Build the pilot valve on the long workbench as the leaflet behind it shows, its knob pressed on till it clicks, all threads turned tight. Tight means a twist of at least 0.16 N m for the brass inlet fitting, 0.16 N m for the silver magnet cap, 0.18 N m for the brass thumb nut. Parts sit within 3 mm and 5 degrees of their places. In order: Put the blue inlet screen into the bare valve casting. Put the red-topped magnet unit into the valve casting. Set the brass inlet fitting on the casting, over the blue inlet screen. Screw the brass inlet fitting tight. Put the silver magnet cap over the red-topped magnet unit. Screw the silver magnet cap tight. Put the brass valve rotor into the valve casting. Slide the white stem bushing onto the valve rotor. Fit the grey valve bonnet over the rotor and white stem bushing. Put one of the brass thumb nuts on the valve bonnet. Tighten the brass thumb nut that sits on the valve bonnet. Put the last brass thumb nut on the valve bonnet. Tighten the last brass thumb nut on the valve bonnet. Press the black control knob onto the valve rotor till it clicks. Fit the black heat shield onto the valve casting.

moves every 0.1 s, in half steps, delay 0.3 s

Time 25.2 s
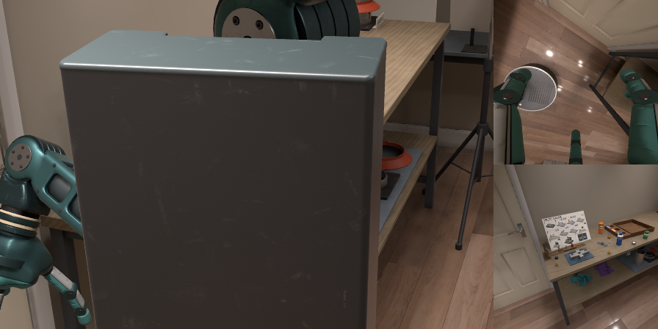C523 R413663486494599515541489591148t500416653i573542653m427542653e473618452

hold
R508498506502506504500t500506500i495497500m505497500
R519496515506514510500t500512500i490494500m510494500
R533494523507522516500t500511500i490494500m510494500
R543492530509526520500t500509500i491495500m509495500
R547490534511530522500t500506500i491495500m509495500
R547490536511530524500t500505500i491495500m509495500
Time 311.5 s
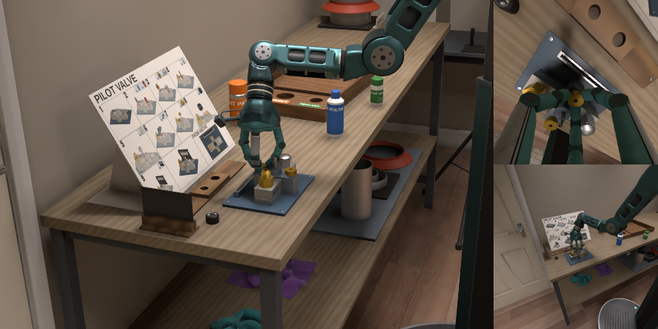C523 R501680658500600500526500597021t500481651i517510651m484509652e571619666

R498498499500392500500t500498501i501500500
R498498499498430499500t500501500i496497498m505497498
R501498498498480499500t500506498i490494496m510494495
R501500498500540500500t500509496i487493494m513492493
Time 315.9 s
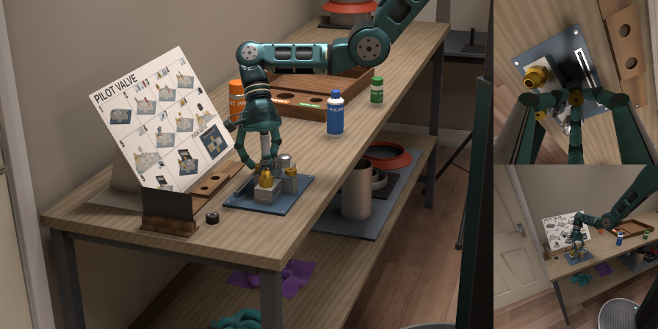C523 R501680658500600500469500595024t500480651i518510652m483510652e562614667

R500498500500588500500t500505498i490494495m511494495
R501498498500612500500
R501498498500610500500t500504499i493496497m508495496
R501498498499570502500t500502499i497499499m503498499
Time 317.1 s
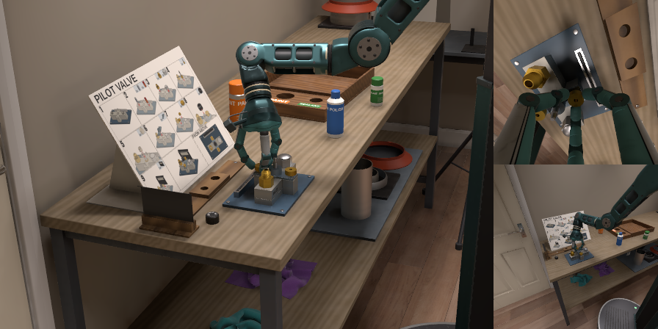C523 R501680658499600500469500595024t500480651i518510652m483510652e562614667

R503500500500588500500
R503498500499612502500t500507497
R501498498499610502500
R501498498500572500500
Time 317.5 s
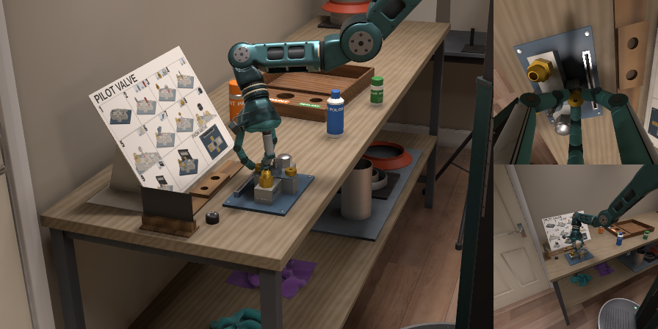C523 R501680658500600501467499594020t500481651i516509651m485509652e558610667

R500498497500530500500i490494495
hold
hold
R500498497499500502500
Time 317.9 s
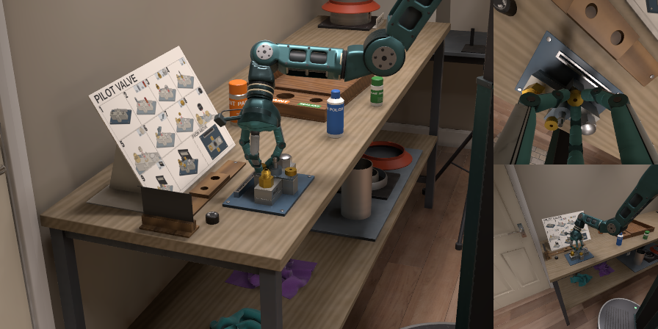C523 R501680658500600500527500596020t500481651i516509651m485509651e571619666

hold
Rt500504498i494496497m507496496
Rt500501500i499499500m501499500
R500498497500498500500t500499500i501500500m499500500
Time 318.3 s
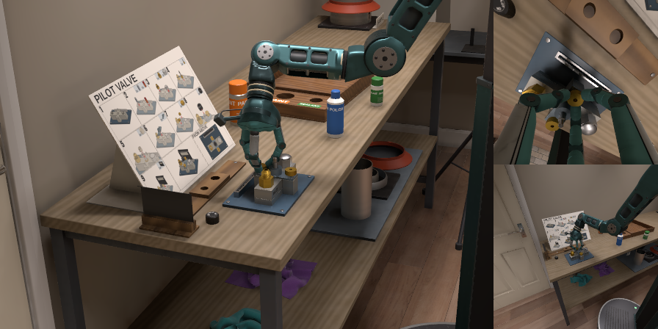C523 R501680658500600500528500596020t500481651i516509651m485509651e571619666

Rt500498500i501501500m499501500
Rt500498500i501501500m499501500
R500500500500498500500t500498500m499501500
R500500500500484500500t500499500i501501499m499501499
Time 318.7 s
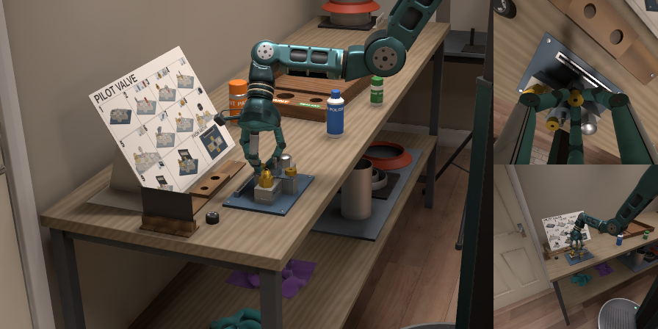C523 R501680658500600500528500596022t500480651i517510652m484509652e571619666

R500500500502448501500
R500500500502414501500
R499500502500398500500
R500500500500410497500t500501501i499499501m501499501
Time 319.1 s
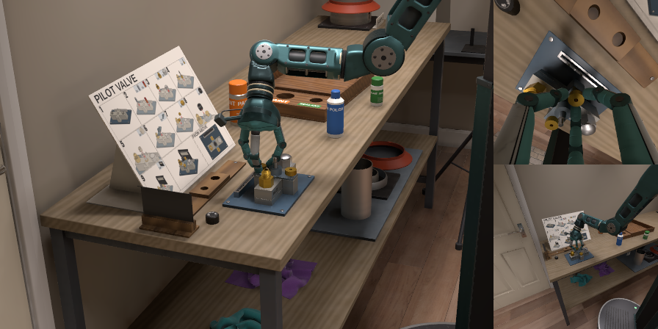C523 R501680658500600500520500598026t500478651i519511651m482510651e570619666

R500498500498448499500t500502501
Rt500502501i498499501m502499501
R500500500500500500500t500503501i497498501m499501501
R500500500t500504498i494496497m507496497
